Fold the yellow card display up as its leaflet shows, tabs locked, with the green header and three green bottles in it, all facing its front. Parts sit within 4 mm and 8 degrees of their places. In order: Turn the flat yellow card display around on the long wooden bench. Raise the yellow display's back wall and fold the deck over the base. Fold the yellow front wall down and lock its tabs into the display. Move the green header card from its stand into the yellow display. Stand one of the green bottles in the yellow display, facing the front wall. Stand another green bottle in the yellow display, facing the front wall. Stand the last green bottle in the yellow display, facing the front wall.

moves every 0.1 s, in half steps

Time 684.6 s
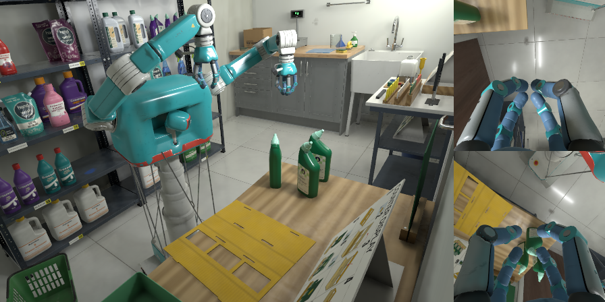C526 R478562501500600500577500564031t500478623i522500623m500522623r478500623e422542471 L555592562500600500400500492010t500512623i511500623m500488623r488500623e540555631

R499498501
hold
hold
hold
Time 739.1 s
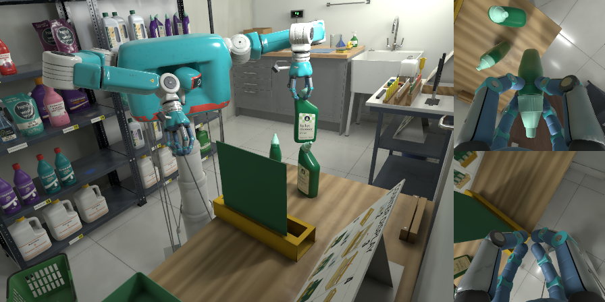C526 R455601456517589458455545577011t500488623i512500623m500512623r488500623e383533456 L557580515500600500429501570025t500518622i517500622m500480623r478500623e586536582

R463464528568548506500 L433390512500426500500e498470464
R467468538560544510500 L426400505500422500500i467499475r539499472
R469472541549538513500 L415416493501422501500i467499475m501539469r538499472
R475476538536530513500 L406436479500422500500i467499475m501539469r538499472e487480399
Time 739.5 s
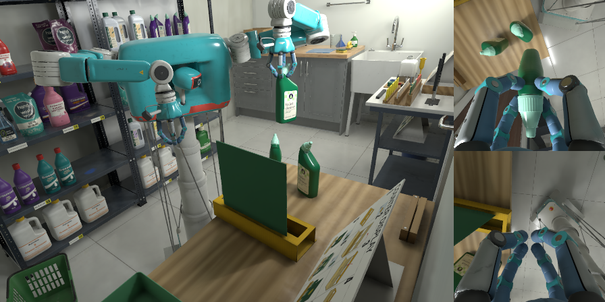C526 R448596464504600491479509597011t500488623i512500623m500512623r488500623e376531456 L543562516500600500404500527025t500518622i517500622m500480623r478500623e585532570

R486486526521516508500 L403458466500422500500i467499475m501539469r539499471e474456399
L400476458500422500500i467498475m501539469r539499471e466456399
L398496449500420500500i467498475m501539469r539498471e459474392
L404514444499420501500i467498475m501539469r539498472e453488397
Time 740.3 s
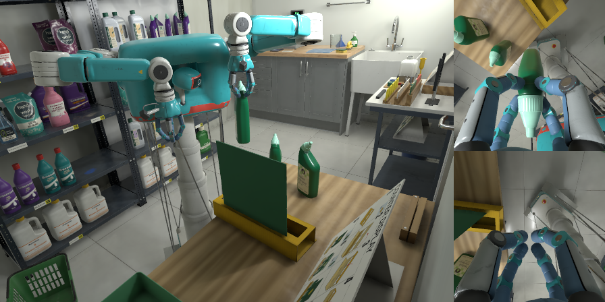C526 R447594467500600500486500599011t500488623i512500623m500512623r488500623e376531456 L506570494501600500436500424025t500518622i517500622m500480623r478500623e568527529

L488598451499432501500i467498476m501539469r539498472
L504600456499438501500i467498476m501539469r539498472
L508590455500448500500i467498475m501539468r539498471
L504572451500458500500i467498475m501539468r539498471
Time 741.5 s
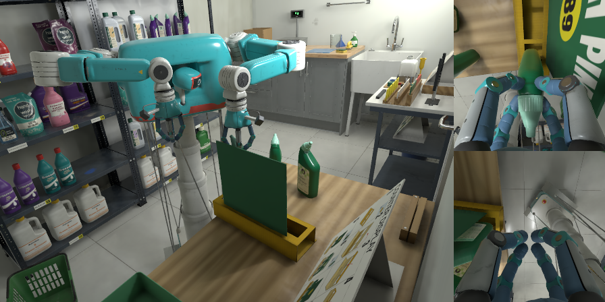C526 R447594467500600500485500599011t500488623i512500623m500512623r488500623e376531456 L501602457501600500500500400025t500518622i517500622m500480623r478500623e549545510

Li467497476m501539469r539497471
Lt500475485i467497476m501539469r539497471
L499494501i467497476m501539469r539497471
Li467497476m501539469r539497471
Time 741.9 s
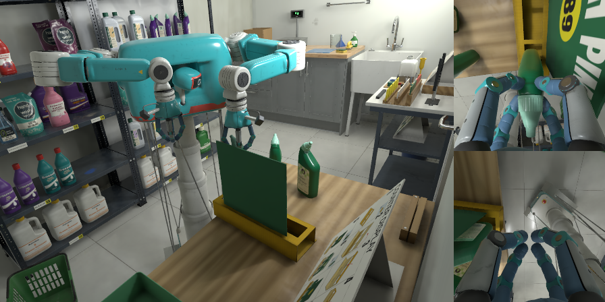C526 R447594467500600500485500599011t500488623i512500623m500512623r488500623e376531456 L501602457501600500500500400025t500518622i517500622m500480623r478500623e549545510

L499498499500500503500i467497476m501539469r539497471
L498506491i467497476m501539469r539497471
L498516489i467497476m501539469r539497471
L497526494501502501500i467497476m501539468r539497471
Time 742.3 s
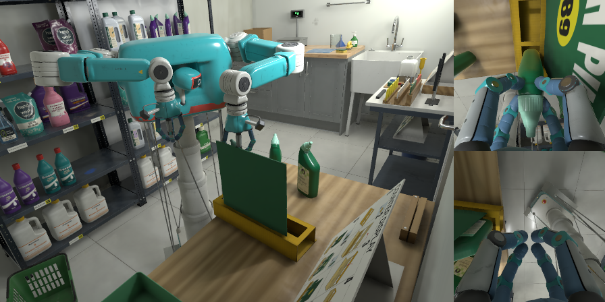C526 R447594467500600500485500599011t500488623i512500623m500512623r488500623e376531456 L501605455499600500500500400025t500518622i517500622m500480623r478500623e548547510

L497534500i467497476m501539468r539497471
L497538503i467497476m501539468r539497471
L497540503i467497476m501539468r539497471
L497540503t500476485i467497476m501539468r539497471
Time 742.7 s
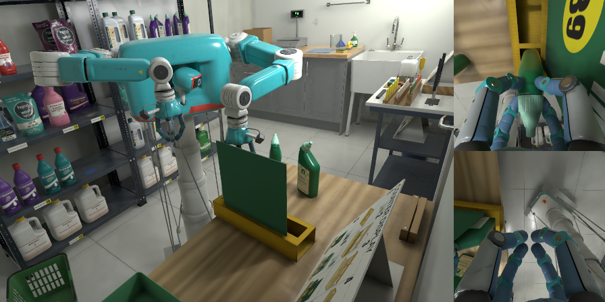C526 R447594467500600500485500599011t500488623i512500623m500512623r488500623e376531456 L500616454499600500499500400025t500518622i517500622m500480623r478500623e547552509

L499536501i467497476m501539468r539497471
L500526503i467497476m501539468r539497471
L500514503i467497476m502539468r539497471
L499502501i467497476m502539468r539497471
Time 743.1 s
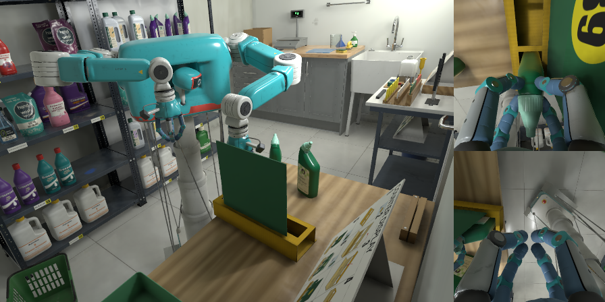C526 R447594467500600500485500599011t500488623i512500623m500512623r488500623e376531456 L500622454499600500499500400025t500518622i517500622m500480623r478500623e546556510

Li467497476m502539468r539497471
Li467497476m502539468r539497471
Li467497476m502539468r538497471
L500498503t500487494i482498490m501523487r522498489
Lt500499500i499500500m500501500r501500500
Lt500501500i501500500m500499500r499500500
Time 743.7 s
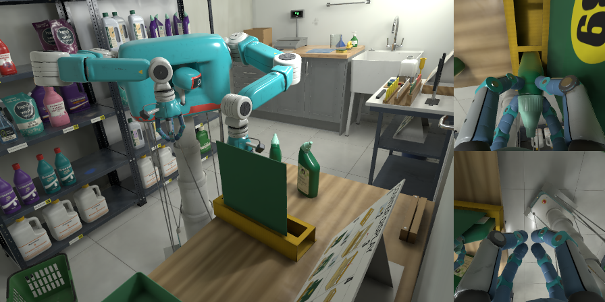C526 R447594467500600500485500599011t500488623i512500623m500512623r488500623e376531456 L500622454499600500499500400026t500519622i517500622m500480623r477500623e546556510

L500498503t500502500i503500500m500497500r498500500
Lt500503499i504500499m500497499r497500499
Lt500508500i510500500m500492499r493500499
Lt500514500i514500501m500488500r487500499
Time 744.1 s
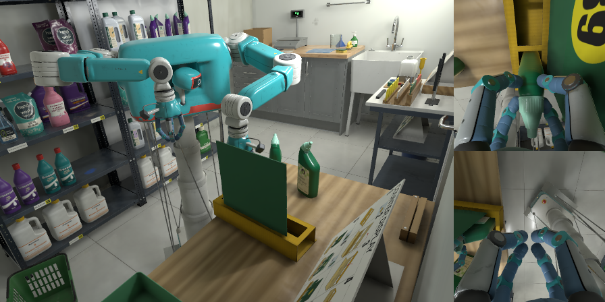C526 R447594467500600500485500599011t500488623i512500623m500512623r488500623e376531456 L500622454499600500499500400035t500524622i522500622m500475623r473500623e546556510

Lt500511501i512500501m500490500r487500499
Li508500501r493500500
Lr500500501
R499484501t500491500i509500500m500509500r491500500 L499478501r503500500
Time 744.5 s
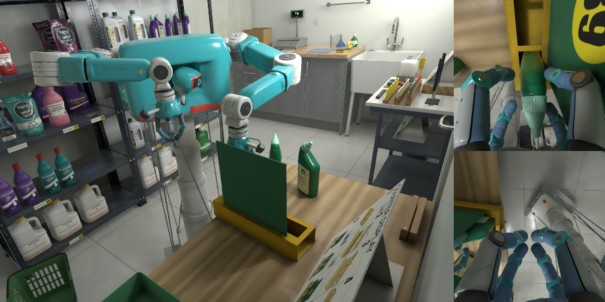C526 R447594467500600500485500599011t500488623i512500623m500512623r488500623e376531456 L500622454499600500499500400055t500534623i533500623m500466623r462500623e546556510

R499462501t500483500i517500500m500517500r482500500 L497446503r503500500
R499442501t500476500i524500500m500524500r475500500 L498416504r502500500
R500428503t500477500i525500500m500524500r475500500e497456508 L500402506
R500428503m500517500 L504404513
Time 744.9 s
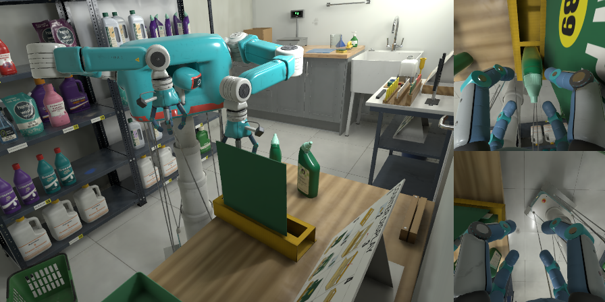C526 R447583467500600500486500599055t500465623i533500623m500533623r467500623e375525457 L500607455499600500499500400055t500534623i534500623m500466623r465500623e548548510

R500438503t500492500i510500500m500510500r490500500 L511420528
R500458503 L522434545
R500480503 L533440564
L537446569
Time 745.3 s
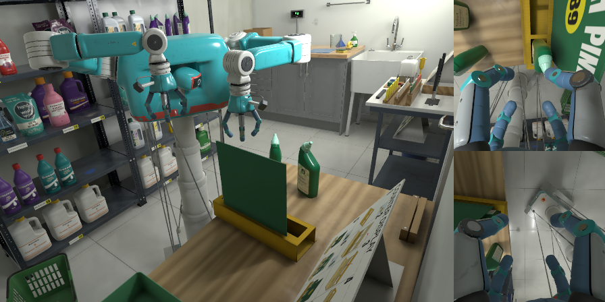C526 R447574467500600500485500599071t500457623i542500623m500542623r457500623e375520459 L504593462499600500499500400055t500534623i534500623m500466623r465500623e556540515

L533454564
R499498501 L522468545
L509486522
hold
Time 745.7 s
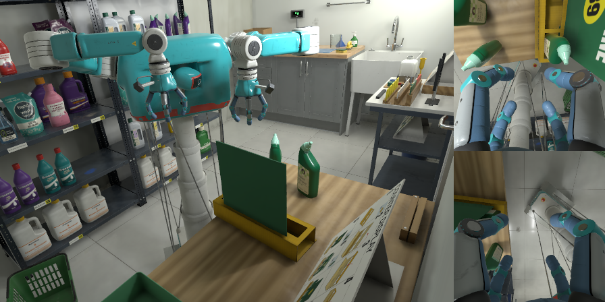C526 R447574467500600500485500599072t500457623i543500623m500543623r457500623e375520459 L510585473499600500499500400055t500534623i534500623m500466623r465500623e564536522

R499498501
hold
L499496501499500499500 B500500502
B501500508
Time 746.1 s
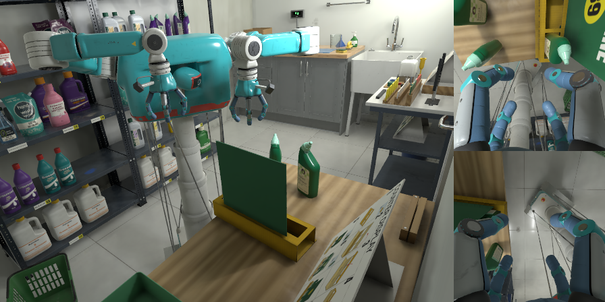C526 R447574467500600500485500599072t500457623i543500623m500543623r457500623e375520459 L510585473499600500499500400055t500534623i534500623m500466623r465500623e564536522

B502500518
B503500528
L503498503 B504501536
B505503542
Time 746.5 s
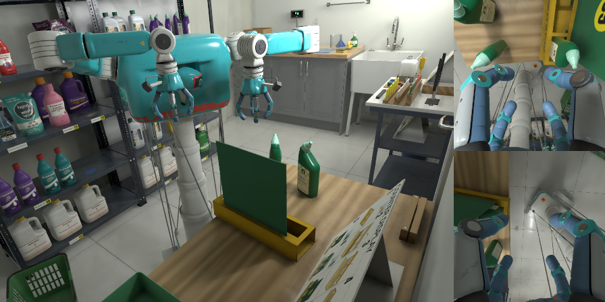C526 R452574467500600500479500598072t500457623i543500623m500543623r457500623e383520452 L515585477499600500505500400055t500534623i534500623m500466623r465500623e566536530

R503498500 L501498501 B505504548
B506506554
B507508559
L501498501 B508510559
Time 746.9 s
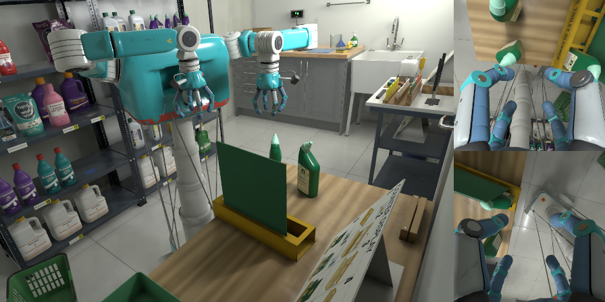C526 R471574468500600500460500592072t500457623i543500623m500543623r457500623e404520441 L530585490500600499525499403055t500534623i534500623m500466623r465500623e570536551

B508513560
B508515560
B507518559
B507521557
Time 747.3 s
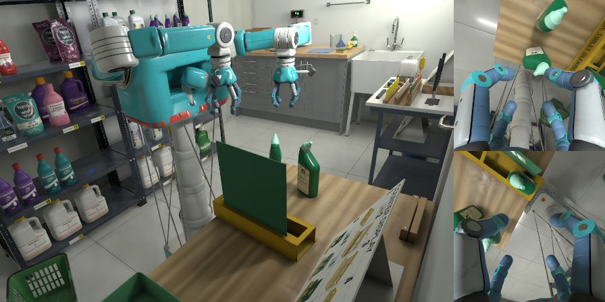C526 R491574471500600500442500581072t500457623i543500623m500543623r457500623e435520430 L544585506500600499545500411055t500534623i534500623m500466623r465500623e569536577

B506524557
R501498501 B506527557
B506530555
B506533552
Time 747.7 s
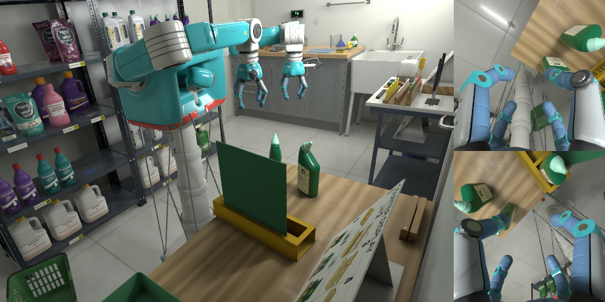C526 R512574481500600500424500565072t500457623i543500623m500543623r457500623e468520427 L555585527500600499565500424055t500534623i534500623m500466623r465500623e563536602

B507536549
B508538543
B508540539
L500498500 B509543533
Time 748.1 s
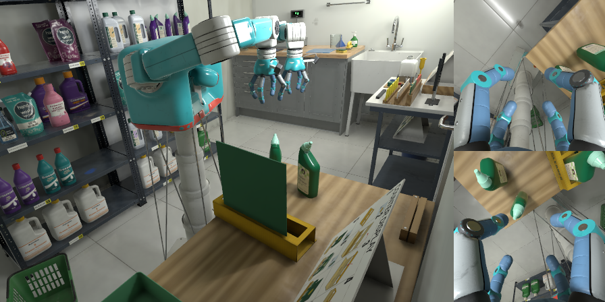C526 R528574494500600500411500546072t500457623i543500623m500543623r457500623e494520431 L560585549500600499580500441055t500534623i534500623m500466623r465500623e552536621

B510544528
B510546519
B510547512
B508549503
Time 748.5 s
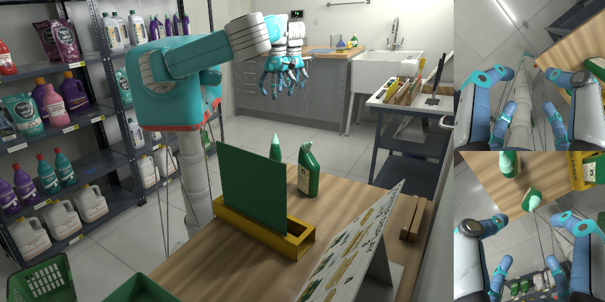C526 R537574503500600500406500534072t500457623i543500623m500543623r457500623e511520436 L562585562500600499588500452055t500534623i534500623m500466623r465500623e544536632

B506550493
R493496498 B505550491
hold
hold
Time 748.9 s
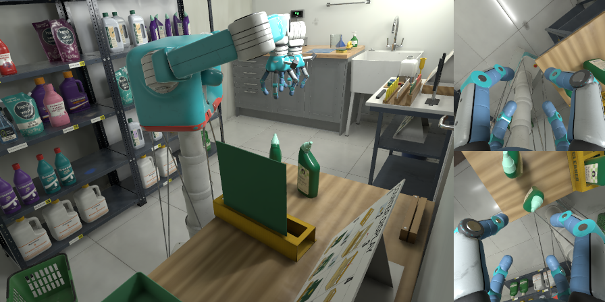C526 R538574503500600500406500534072t500457623i543500623m500543623r457500623e511520435 L563585562500600499588500452055t500534623i534500623m500466623r465500623e546536631

hold
hold
L496496501
hold
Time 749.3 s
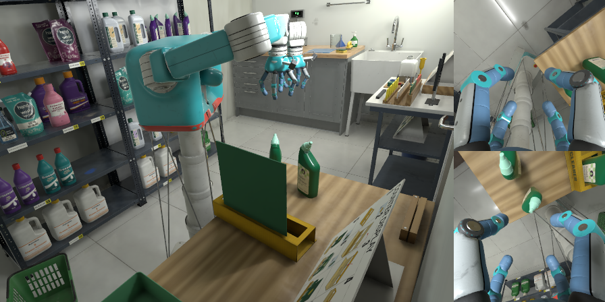C526 R537574502500600500407500536072t500457623i543500623m500543623r457500623e510520435 L563585560500600499587500450055t500534623i534500623m500466623r465500623e547536630

hold
hold
hold
R492524497500514500500 B500500500
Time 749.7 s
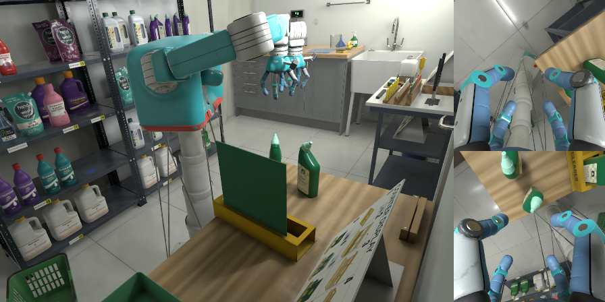C526 R538574502500600500406500535072t500457623i543500623m500543623r457500623e511520435 L563585561500600499587500451055t500534623i534500623m500466623r465500623e546536631

R490556492500530500500
R485578492500546500500
R481586482499560499500 L497498494500502500500
R480586481499560499500 L500498492
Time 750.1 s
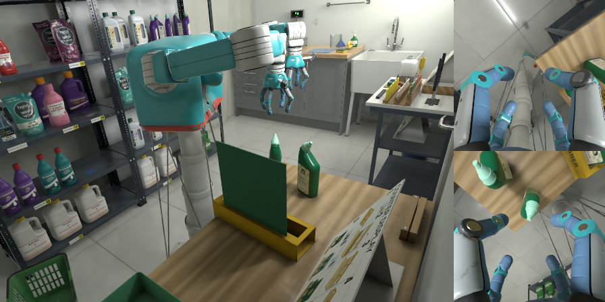C526 R535590500500600500423500564072t500457623i543500623m500543623r457500623e511527433 L563585561500600499587500451055t500534623i534500623m500466623r465500623e545536631

R482574489500552500500e502532493 L497496497
R486556496500536500500 L495496507
R493540498500522500500
R497522500 L500498503500498500500
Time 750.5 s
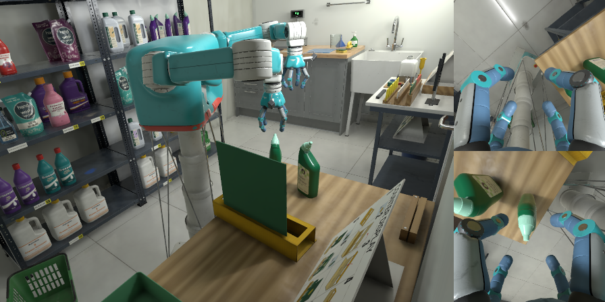C526 R532603498500600500443500582072t500457623i543500623m500543623r457500623e512534431 L563585561500600499587500450055t500534623i534500623m500466623r465500623e546536631

R499506499
hold
hold
hold
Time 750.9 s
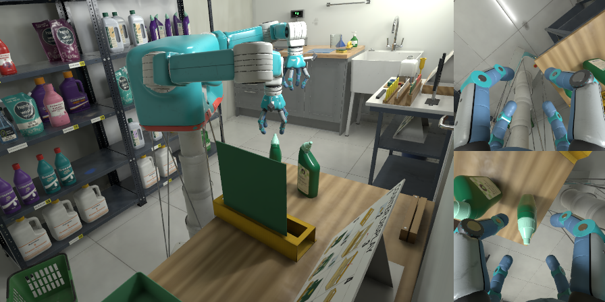C526 R532605498500600500445500584072t500457623i543500623m500543623r457500623e512534431 L563585561500600499587500451055t500534623i534500623m500466623r465500623e546536631

hold
R503522497499498499500t500501500i499500500m500499500r501500500
R504548496t500504500i496500500m500496500r504500500
R502560496500498500500t500505500i495500500m500495500r505500500
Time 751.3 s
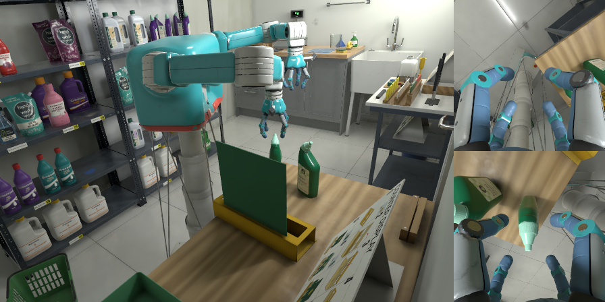C526 R533611497500600499445501583070t500458623i542500623m500542623r458500623e512538432 L563585561500600499587500451055t500534623i534500623m500466623r465500623e546536631

R499560499t500505500i491500500m500491500r509500500
R499552501t500505500i495500500m500495500r505500500
R499538501501500499500t500505500i495500500m500495500r505500500
R497520500t500503500i499500500m500499500r502500500
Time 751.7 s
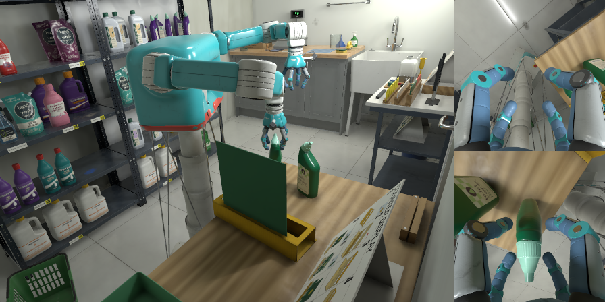C526 R533622497500600500444500583057t500465623i535500623m500535623r465500623e513545432 L563585561500600499587500451055t500534623i534500623m500466623r465500623e546536631

Rt500508498i488500497m500488497r512500497
Rt500502500i497500500m500497500r503500500
Rt500508498i490500497m500490498r510500498
Rt500501501i499500501m500500501r500500501
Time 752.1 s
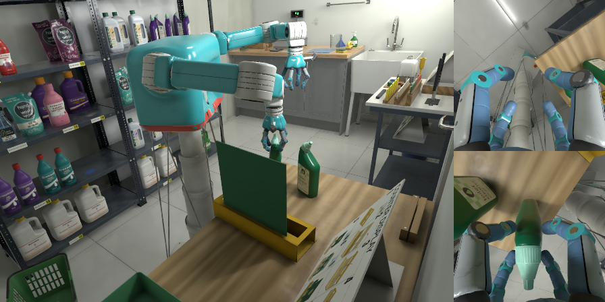C526 R533623497500600500444500583045t500470623i529500622m500529622r471500622e513546432 L563585561500600499587500451055t500534623i534500623m500466623r465500623e546536631

Rt500504501i497500501m500497501r503500501
Rt500503501i499500502m500498502r502500502
Rt500505500i497500501m500497501r503500501
Rt500505500i495500500m500495500r505500500
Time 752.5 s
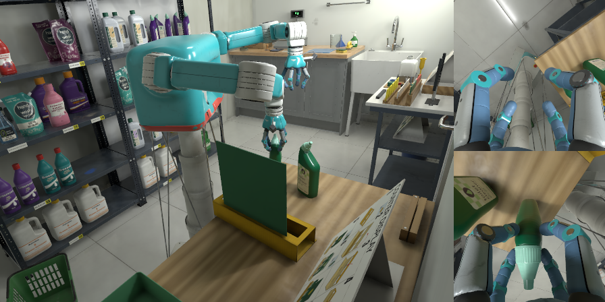C526 R533623497500600500444500583038t500475623i526500623m500526624r474500624e513546432 L563585560500600499587500451055t500534623i534500623m500466623r465500623e546536631

Rt500503500i495500500m500494500r506500500
Rt500500499i494500500m500494500r506500500
Rt500499500i499500500m500495500r503500500
Rm500494499r500500499
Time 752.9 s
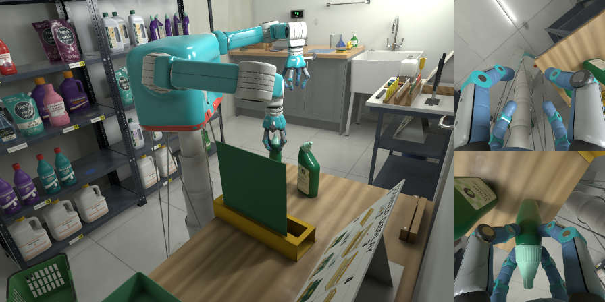C526 R533623497500600500444500583032t500475623i523500624m500521624r478500624e513546432 L563585560500600499587500451055t500534623i534500623m500466623r465500623e546536631

Rt500508498i489500496m500491496r510500496
Rt500509497i488500495m500493496
hold
R499490501t500509497i488499495m500493497r510499496
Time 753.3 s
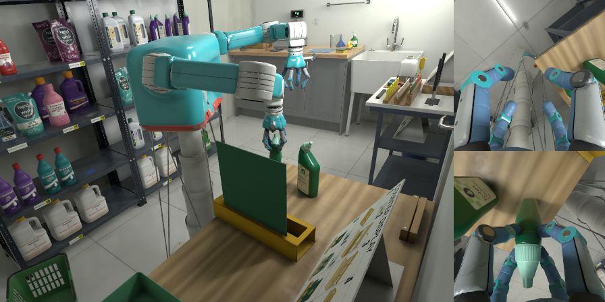C526 R533623497500600500444500583029t500475624i522500624m500518623r479500623e513546432 L563585560500600499587500451055t500534623i534500623m500466623r465500623e546536631

R499478501i487499495m500492497r511499496
R499462501t500510496i486499494m500491496r513499494
R499452501t500510496i485499494m500489495r514499494
R497450500t500511495i484499493m500487494r515499493 L496496501
